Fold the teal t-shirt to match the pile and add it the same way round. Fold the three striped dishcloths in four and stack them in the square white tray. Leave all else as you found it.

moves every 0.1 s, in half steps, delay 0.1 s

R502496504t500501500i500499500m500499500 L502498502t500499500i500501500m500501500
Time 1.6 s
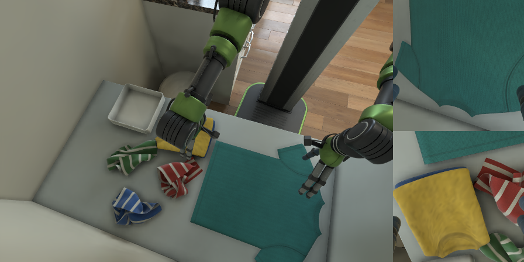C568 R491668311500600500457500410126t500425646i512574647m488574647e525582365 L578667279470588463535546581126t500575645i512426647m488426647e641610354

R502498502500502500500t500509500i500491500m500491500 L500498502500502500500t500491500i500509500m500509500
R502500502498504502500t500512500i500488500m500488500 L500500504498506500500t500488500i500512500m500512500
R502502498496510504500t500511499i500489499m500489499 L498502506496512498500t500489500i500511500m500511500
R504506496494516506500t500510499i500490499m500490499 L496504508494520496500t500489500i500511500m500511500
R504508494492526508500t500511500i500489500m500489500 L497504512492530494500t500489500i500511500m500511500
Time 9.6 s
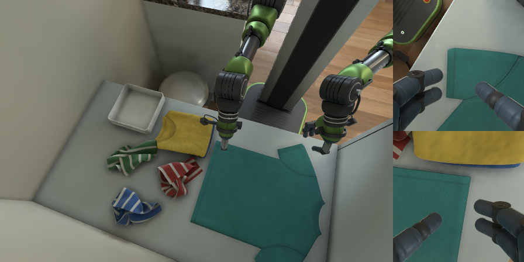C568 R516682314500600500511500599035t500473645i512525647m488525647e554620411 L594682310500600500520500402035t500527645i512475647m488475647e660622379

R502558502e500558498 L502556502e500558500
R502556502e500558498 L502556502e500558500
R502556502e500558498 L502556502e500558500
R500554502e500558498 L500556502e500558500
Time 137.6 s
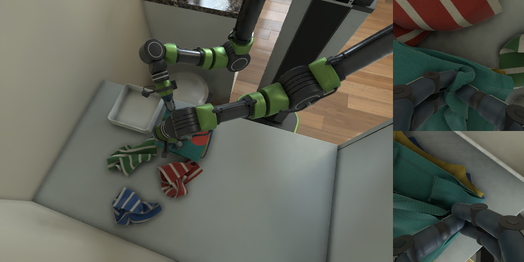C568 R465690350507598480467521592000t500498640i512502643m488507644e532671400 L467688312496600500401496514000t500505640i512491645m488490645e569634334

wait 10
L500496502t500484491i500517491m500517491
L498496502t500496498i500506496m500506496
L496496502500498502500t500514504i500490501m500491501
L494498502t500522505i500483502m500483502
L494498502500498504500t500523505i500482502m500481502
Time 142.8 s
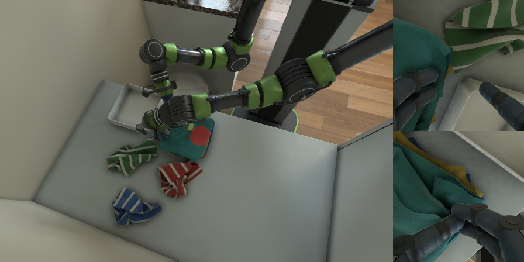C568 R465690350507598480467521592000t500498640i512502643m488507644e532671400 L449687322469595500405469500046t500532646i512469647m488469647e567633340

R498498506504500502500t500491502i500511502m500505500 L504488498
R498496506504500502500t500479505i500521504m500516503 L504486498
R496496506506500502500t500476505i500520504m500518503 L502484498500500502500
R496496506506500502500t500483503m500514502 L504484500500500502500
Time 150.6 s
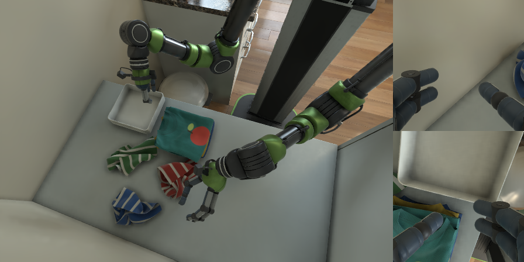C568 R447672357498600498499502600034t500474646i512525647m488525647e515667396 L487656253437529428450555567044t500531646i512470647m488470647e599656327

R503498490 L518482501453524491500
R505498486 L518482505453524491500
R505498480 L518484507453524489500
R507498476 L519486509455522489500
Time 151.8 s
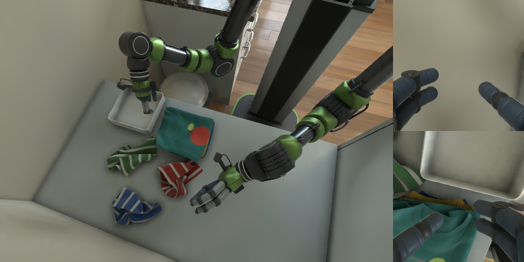C568 R448672346499600498500502600034t500474646i512525647m488525647e514667392 L493650257416499446481594529044t500531646i512470647m488470647e609662331

hold
hold
R505498486 L510498507488508495500
R508498469 L515500513473514490500
R511498453 L519502521463522486500
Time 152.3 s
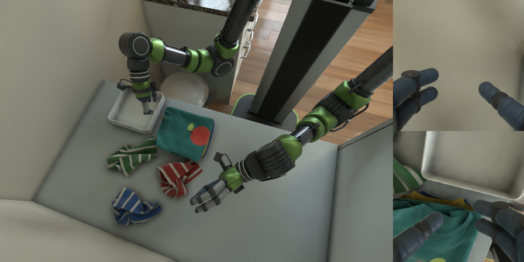C568 R448672345499600498500502600034t500474646i512525647m488525647e514667392 L493650258415499447483595526044t500531646i512470647m488470647e609662332

R513498447502500500500 L521504523459524484500
R515498443 L523504525457524484500
R515498441 L524506527457524482500
R514498439500502498500 L524510529457526482500
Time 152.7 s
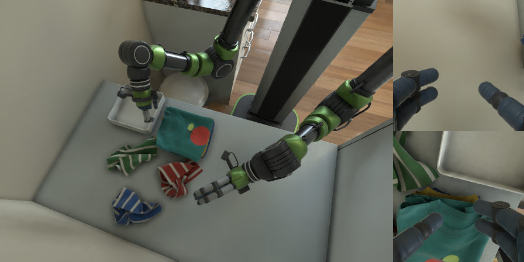C568 R450672337499600499500501600034t500474646i512525647m488525647e513666389 L496651261409496459493600506044t500531646i512470647m488470647e612664333

R516496437 L526512529457526482500
R516496435 L528516528459526482500
R516496435500500500500 L528518528459526480500
R518498435 L530520528459524480500
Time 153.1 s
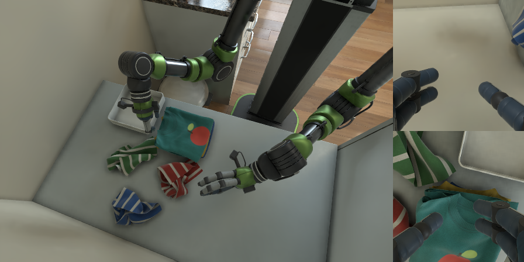C568 R452672327500600499500501600034t500474646i512525647m488525647e512665384 L499653266404497473502599484044t500531646i512470647m488470647e616666335

R518500435500500500500 L530522530459524480500
R518500435 L532524530459526480500
R518502433 L534526528459526478500
R518504435500502500500 L536528528459526478500
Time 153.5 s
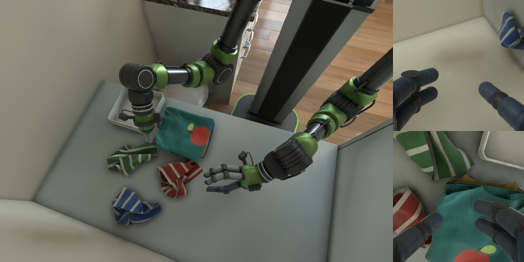C568 R454672317500600500500500600034t500474646i512525647m488525647e512664380 L504657271401503486508592462044t500531646i512470647m488470647e619667337

R520506435 L536530526459526476500
R520510437 L538532526461526476500
R520512437 L540534526461526476500
R518514439 L541536524463526476500
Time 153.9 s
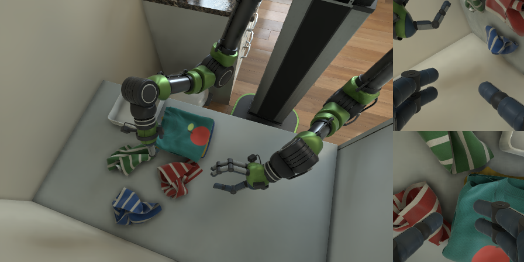C568 R457674306500600500501500600034t500474646i512525647m488525647e511662375 L509662275401514498512580441044t500531646i512470647m488470647e623668340

R519514441 L541536524463526476500
R521518443 L543538522463526476500
R519518445 L545538521463526476500
R519518447 L549540519462526474500
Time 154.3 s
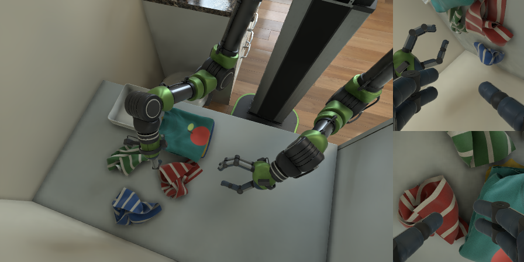C568 R460677297500600500501500600034t500474646i512525647m488525647e512661371 L515668278404527508512565425044t500531646i512470647m488470647e626669342

R517518449 L549540517462526474500
R517518451 L551540515462526472500
R515518455500502500500 L553540515462526472500
R516516459 L555540513464526472500
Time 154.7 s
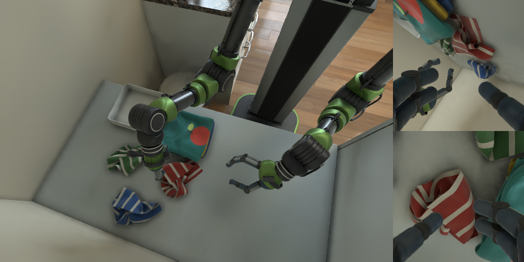C568 R462680289500600500501500600034t500474646i512525647m488525647e512660368 L523675281411543514509547412044t500531646i512470647m488470647e630670345

R516516463 L555542513464526472500
R514514465 L557540509464526472500
R514514469 L558542507464526470500
R510510473 L560538505466526470500
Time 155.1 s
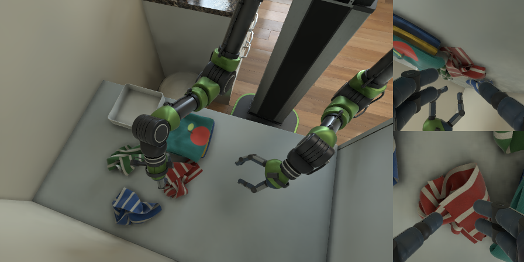C568 R464682283500600501502499600034t500474646i512525647m488525647e513658365 L531682283420558516502528404044t500531646i512470647m488470647e634671348

R509510479 L560538505466526470500
R507506484 L560536503468524472500
R507504488 L556532501470522474500
R506502492 L550526499475520477500
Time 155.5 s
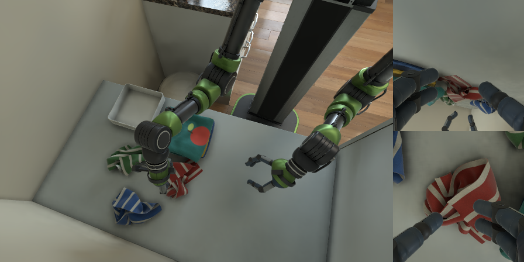C568 R465684279500600501502499600034t500474646i512525647m488525647e513658363 L541688283433573514491511401044t500531646i512470647m488470647e637672351

L540520500479516481500
L530514500485512485500
L522510501489508489500
hold
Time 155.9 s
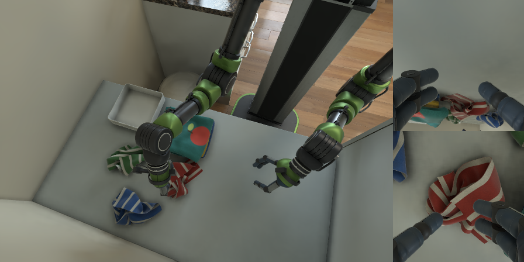C568 R466685278500600500502500600034t500474646i512525647m488525647e513657362 L547692283442581511483501401044t500531646i512470647m488470647e639672354

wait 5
L500498502
hold
hold
R500498500t500503499i500498499m500497499
R500498500498498500500t500513496i500490497m500490497
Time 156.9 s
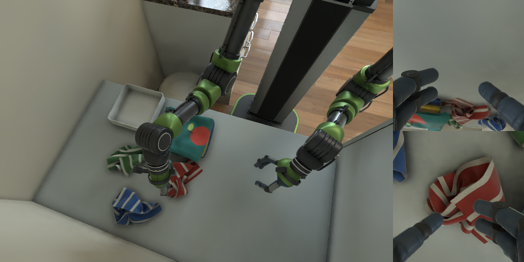C568 R466685278500600500502500600034t500474646i512525647m488525647e513657362 L548692283444582510482500402044t500531646i512470647m488470647e640672354

R498498500498492500500t500503499i500497499m500497499
R496498500496488500500t500512497i500490498m500491498
R494498500496482498500t500497502i500502502m500501502
R492500500496478498500t500505499i500497500m500496500
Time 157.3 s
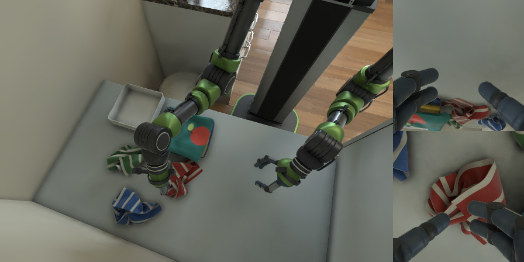C568 R465685278500600499498501600016t500484643i512517645m488517645e513657362 L548692283444582510482500402044t500531646i512470647m488470647e640672354

R490500499496474496500t500494502i500504501m500503501
R490500499494472496500i500503501
R490500499494470496500i500503501m500503501
R490502499494470498500t500498501
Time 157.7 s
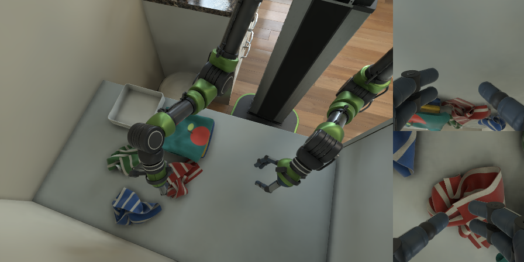C568 R463685278502600497485504599022t500480645i512520646m488519646e510656362 L548692283444582510482500402044t500531646i512470647m488470647e640672354

R490502497494470498500
R490504497494470496500
R492504498494470496500
R492504498494470496500
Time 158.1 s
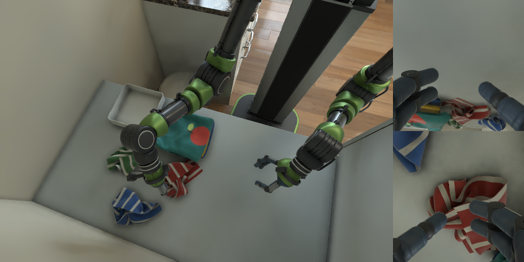C568 R462686277504600494469507595024t500478646i512520646m488520647e507654361 L548692283444582510482500402044t500531646i512470647m488470647e640672354

R492504498494470496500
R492506498494470496500
R492506498494470496500
R494506498494470498500
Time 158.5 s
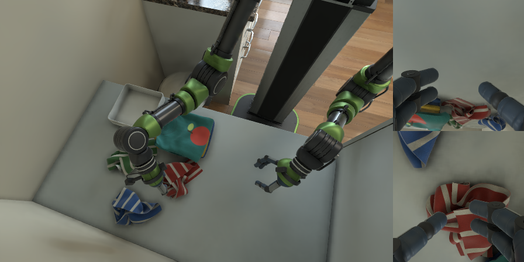C568 R460687277508599492454510588024t500478646i512520646m488520647e504652360 L548692283444582510482500402044t500531646i512470647m488470647e640672354

R494508498494470498500
R494508498494470496500
R494508496494470496500
R496508498494470496500
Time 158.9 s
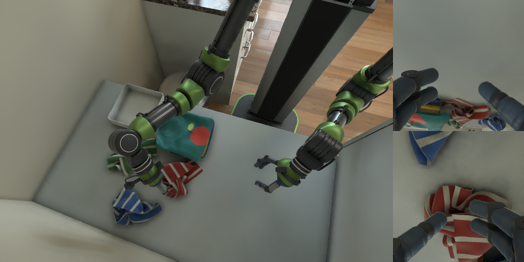C568 R459688276510599490441514579024t500478646i512520646m488520647e501650359 L548692283444582510482500402044t500531646i512470647m488470647e640672354

R496508498494470496500
R496510498494470496500
R496510498494470496500
R496510496494470498500
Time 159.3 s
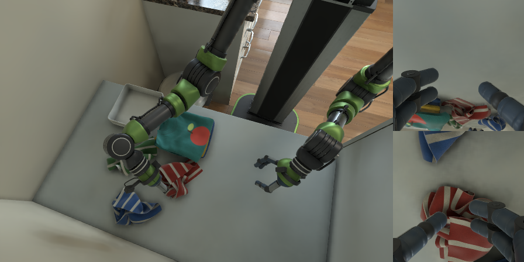C568 R458690275514598489429518568024t500478646i512520646m488520647e498646356 L548692283444582510482500402044t500531646i512470647m488470647e640672354

R498510496494468498500
R498512496494470496500
R498514496494470494500
R498516496494470492500
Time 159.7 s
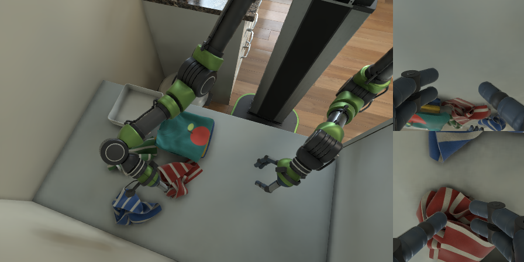C568 R457692275517598488419521555024t500478646i512520646m488520647e494642354 L548692283444582510482500402044t500531646i512470647m488470647e640672354

R498520496495470490500
R498524498495472490500
R500526498494476494500
R502528502494480498500
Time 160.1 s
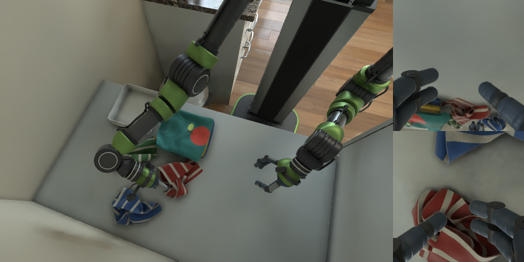C568 R457696274524596489413526541024t500478646i512520646m488520647e489633349 L548692283444582510482500402044t500531646i512470647m488470647e640672354

R504530502494488500500
R506530502496494502500
R508526502496500502500
R508518502
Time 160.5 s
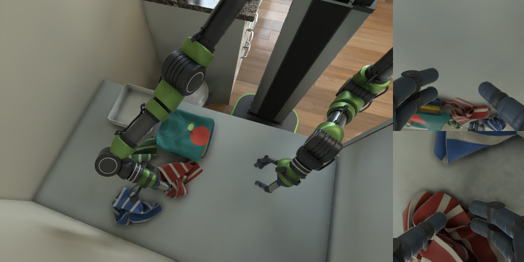C568 R457701273525596488410528534024t500478646i512520646m488520647e485625345 L548692283444582510482500402044t500531646i512470647m488470647e640672354

R506512502
R504504502498500502500
hold
R504498504500500502500
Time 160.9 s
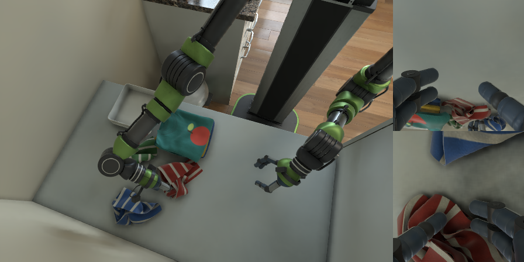C568 R457703273524596487410527535024t500478646i512520646m488520647e485625345 L548692283444582510482500402044t500531646i512470647m488470647e640672354

hold
hold
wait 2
Rt500506498i500496499m500496499
Rt500512496i500492497m500491497
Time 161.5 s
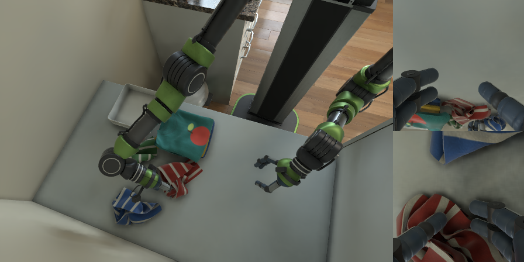C568 R457703273524596487410527535024t500478646i512520646m488520647e486627346 L548692283444582510482500402044t500531646i512470647m488470647e640672354

Rt500515494i500489496m500488496
Rt500513495i500489497m500489497
R504498502t500510496i500491497m500491497
Rt500503500i500496500m500496500
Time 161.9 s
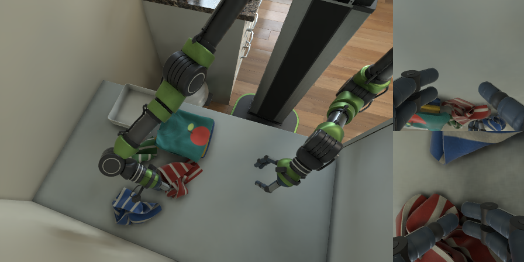C568 R457703273524596487410527535000t500493640i512510643m488510643e486627346 L548692283444582510482500402044t500531646i512470647m488470647e640672354

Rt500490506i500506504m500506504
R504498502t500492506i500505504m500504504
R506500502t500496505i500501503m500501503
Rt500501502i500497501m500497501
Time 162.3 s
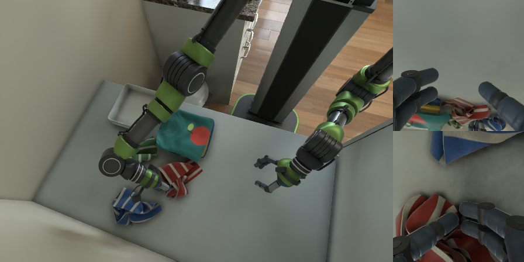C568 R457703273524596487410527535004t500490644i512511645m488510646e486626346 L548692283444582510482500402044t500531646i512470647m488470647e640672354

Rt500504500i500496500m500495500
Rt500506500i500495500m500494500
Ri500495500m500494500
Rt500505500i500495500m500494500
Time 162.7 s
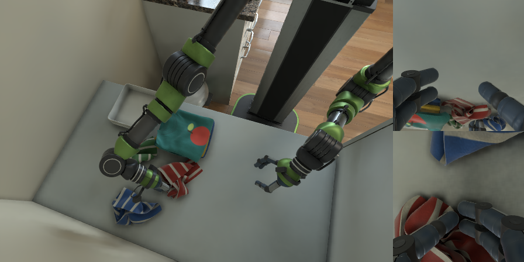C568 R458704273524596487410527535000t500492646i512507647m488506647e486626345 L548692283444582510482500402044t500531646i512470647m488470647e640672354

Rt500505500i500495500
Rt500507497i500496498m500494497
Rt500518490i500486493m500485492
Rt500528482i500478488m500476487
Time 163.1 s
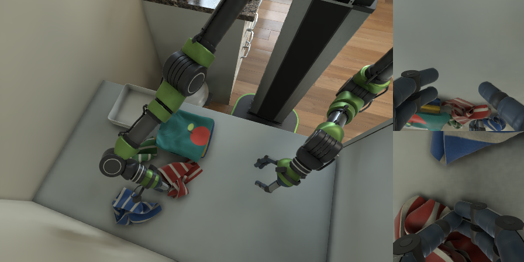C568 R458704273524596487410527535000t500496646i512504647m488503647e486626345 L548692283444582510482500402044t500531646i512470647m488470647e640672354

Rt500529479i500476486m500475485
Rt500527481i500478487m500476486
Rt500523483
Rt500522485i500482489m500482489
R504496504
R506496504
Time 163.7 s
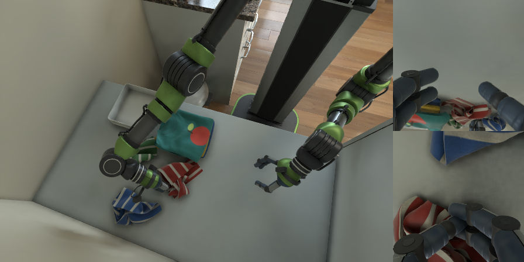C568 R458704273524596487410527535000t500503642i512498644m488496644e486626345 L548692283444582510482500402044t500531646i512470647m488470647e640672354

hold
R506496504
R504496504
hold
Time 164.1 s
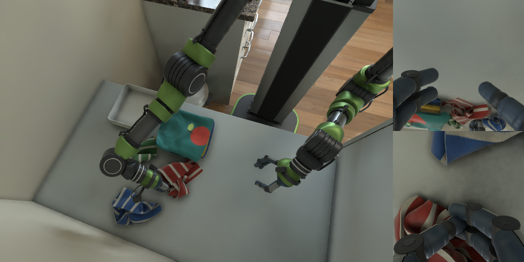C568 R458704273524596487410527535000t500503642i512498644m488496644e486628346 L548692283444582510482500402044t500531646i512470647m488470647e640672354

hold
hold
R504492502500502502500
R504486502502504502500
R506474502504508504500
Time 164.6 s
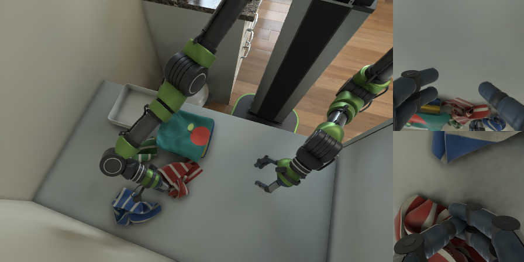C568 R458703273523596487410526535000t500504642i512498644m488496644e487628346 L548692283444582510482500402044t500531646i512470647m488470647e640672354

R508464502506512508500
R510458503509514510500t500521485
R510454503511516509500
R510456503509518510500
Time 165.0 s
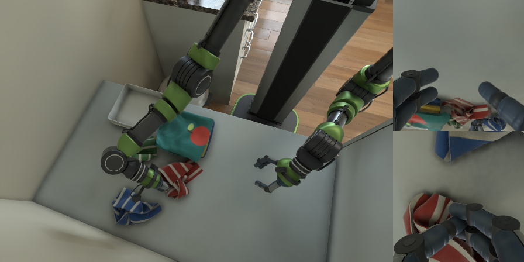C568 R458698273519598489412522541000t500504642i512498644m488496644e491635349 L548692283444582510482500402044t500531646i512470647m488470647e640672354

R510458503506518508500
R510462503506520506500t500491503i500506502m500508502
R510462503504520506500m500509503
R510466503504522504500t500492503i500506503
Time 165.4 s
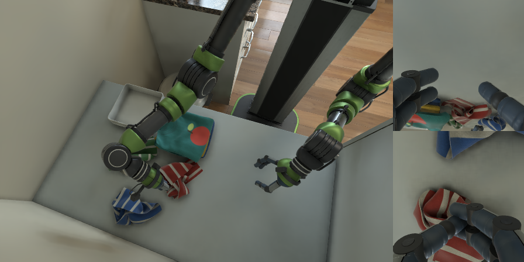C568 R460692274514599492415517551000t500501643i512500645m488498644e495640351 L548692283444582510482500402044t500531646i512470647m488470647e640672354

R510466503502522504500t500496501i500502501m500504501
R512468505504522504500t500494502i500503501m500505502
R512468505504522504500t500493502i500504501m500507502
R512472505504522504500
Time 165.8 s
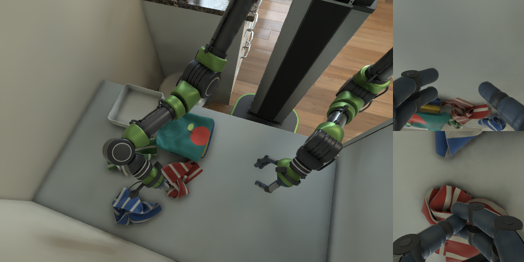C568 R461687274511599492422514561000t500500642i512501645m488498644e498644354 L548692283444582510482500402044t500531646i512470647m488470647e640672354

R512472505502522504500t500494501m500506502
R512476505502522504500
R512478505502520504500
R510482505502516504500t500494502m500507503
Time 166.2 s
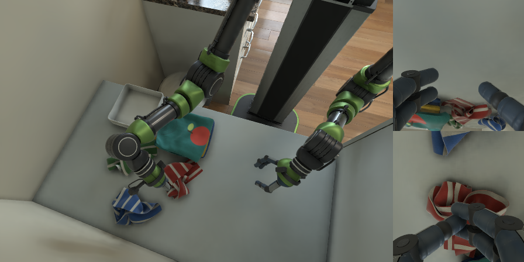C568 R462683275508599493429511570000t500500641i512501645m488498644e500647355 L548692283444582510482500402044t500531646i512470647m488470647e640672354

R508488504502512504500i500505502
Rt500493502m500508503
Ri500506502
Rt500493502m500509504
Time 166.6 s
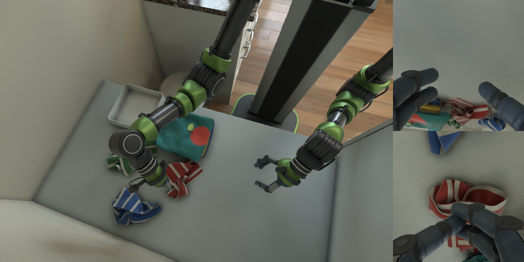C568 R463682275506600493434509574000t500499641i512501645m488498644e502649356 L548692283444582510482500402044t500531646i512470647m488470647e640672354

Rt500493502m500509504
Ri500507503
Rt500492502
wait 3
R500498500
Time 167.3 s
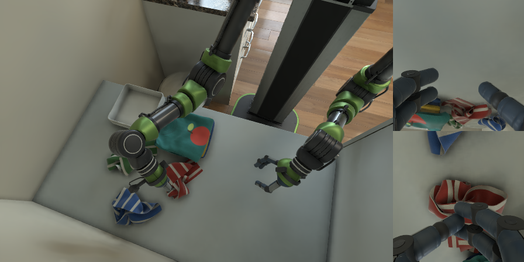C568 R463682275506600493434509574000t500497640i512505647m488497643e502649356 L548692283444582510482500402044t500531646i512470647m488470647e640672354

Ri500501500m500510504
Ri500498499
hold
Ri500497499
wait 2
R502498502500502500500t500492503i500500499m500513505
Rt500484504i500509501m500521506
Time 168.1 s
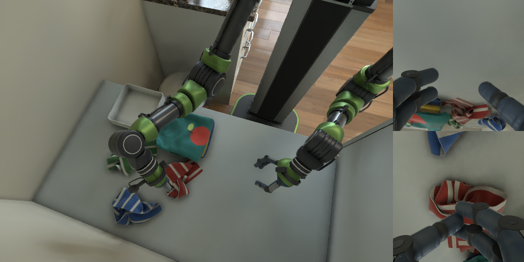C568 R463682275506600493434509574000t500497640i512505646m488497643e502649356 L548692283444582510482500402044t500531646i512470647m488470647e640672354

R504500504500506500500t500474504i500518501m500525505
R504500504500508500500t500475503i500519501m500526503
R506500506498510500500t500486501m500517500
R506498506498514500500t500495500m500509499
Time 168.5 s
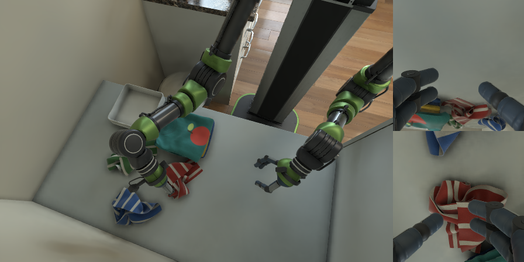C568 R463682275506600493436509576033t500472644i512522647m488523648e503649357 L548692283444582510482500402044t500531646i512470647m488470647e640672354

R506500508498516498500t500500501m500503499
R504500508498518498500t500502501
R504500508498518498500m500499500
R504502508498518500500t500502500
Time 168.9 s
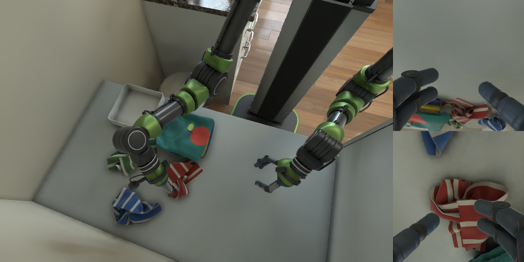C568 R464682276506599492442510581039t500471645i512526647m488528647e504651358 L548692283444582510482500402044t500531646i512470647m488470647e640672354

R506502508500518500500m500498500
R506502506500520500500t500501500
R506502506498520500500t500501500
R506504506498520500500i500499499
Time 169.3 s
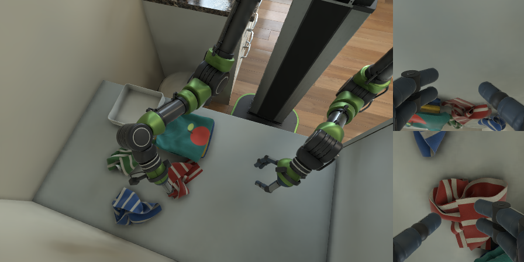C568 R464683277505599491451511587037t500472645i512526647m488526647e506653361 L548692283444582510482500402044t500531646i512470647m488470647e640672354

R504504506498518500500
R504504506498518500500t500501500m500499499
R504506506498518500500
R506506506498518500500
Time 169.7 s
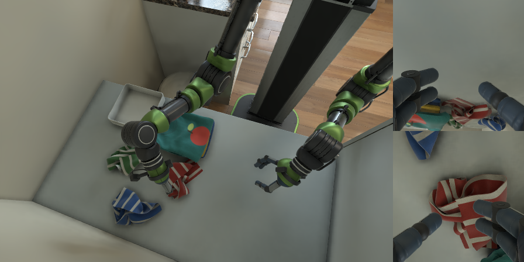C568 R465684278504599489460512591035t500473645i512525646m488526647e508656363 L548692283444582510482500402044t500531646i512470647m488470647e640672354

R504506504498520500500
R504506504498520500500
R504508504500520498500
R504508504500518500500
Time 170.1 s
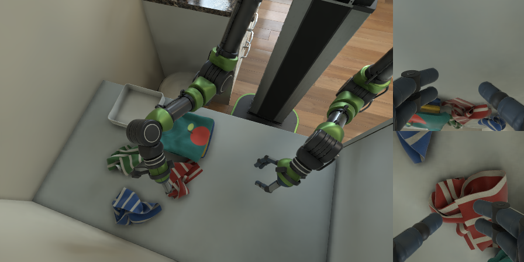C568 R465685278503599488470512594034t500473645i512525646m488525646e510658365 L548692283444582510482500402044t500531646i512470647m488470647e640672354

R504508504498518500500
R504510504498518500500
R502512504498520500500
R502510504498520500500
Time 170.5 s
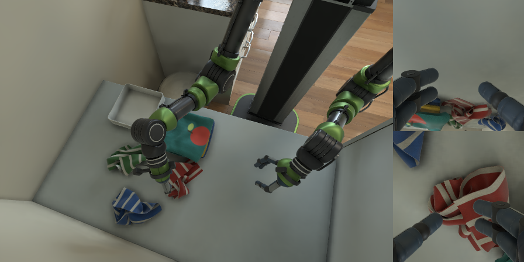C568 R466687278503599487479513597034t500474645i512525646m488525646e512659367 L548692283444582510482500402044t500531646i512470647m488470647e640672354

R502510502498520500500
R504512502498518500500
R502514502498516500500
R502516502498514500500
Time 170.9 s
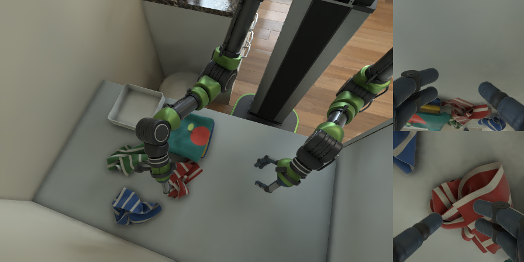C568 R466689279501599486489514598034t500474645i512525646m488525646e514661368 L548692283444582510482500402044t500531646i512470647m488470647e640672354

R502522502498512500500
R502530502496512500500
R502536502496510498500
R502538502496508500500
